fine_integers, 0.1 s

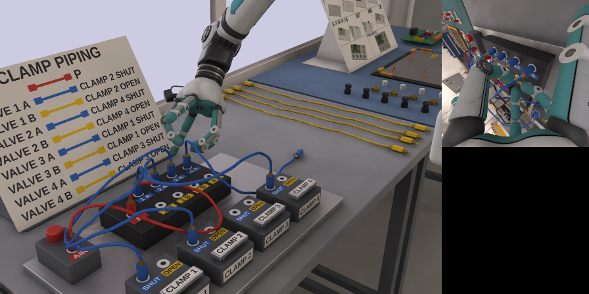R 635 188 100, -20 69 -69, -83 -50 -26, 18, tips 0 -17 133, 113 -36 129, 11 13 133, -10 14 132, -113 -37 129. Base. Camera -2 843 558, 57 -69 -45, -77 -64 -1
63500,18830,9997,-22001,10948,7086,1797,0,-1678,13256,11263,-3648,12943,1073,1339,13318,-974,1396,13237,-11298,-3652,12905,0,0,0

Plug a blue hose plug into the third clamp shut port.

63493,18669,10707,-23417,10830,7542,1769,0,-1675,13263,11348,-3646,12842,987,1389,13271,-984,1379,13283,-11314,-3649,12935,-3,3,3
